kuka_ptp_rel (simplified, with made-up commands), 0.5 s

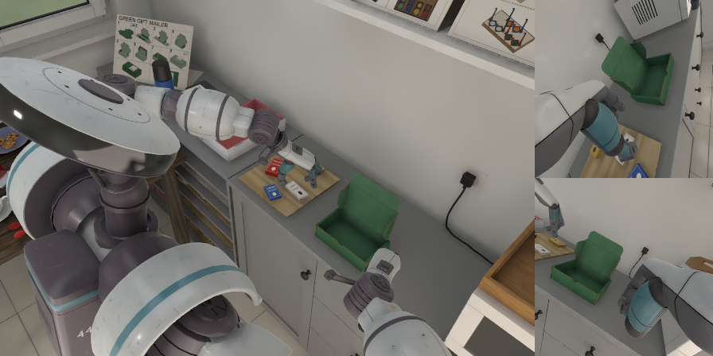R joints 66 69 -85 132 7 -49 84, 561 -190 957, 27 18 -95, 94 16 30, 0, tips 30 54 100, 26 60 154, 9 54 93. L joints 78 59 -82 113 57 -51 17, 649 212 958, 5 12 -99, -76 65 4, 69, tips 23 -13 154, 27 -113 158, 5 -91 149. Torso joints 546. Base. Camera -77 -515 1958, 46 56 -69, 77 -64 -1

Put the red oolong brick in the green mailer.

L: GRIP(119.0)
L: SET_thumb({thumb_x 0.1, thumb_y 4.9, thumb_z -1.6})
L: SET_index({index_x 0.6, index_y -3.9, index_z -1.2})
L: SET_middle({middle_x 0.0, middle_y -15.9, middle_z -0.1})
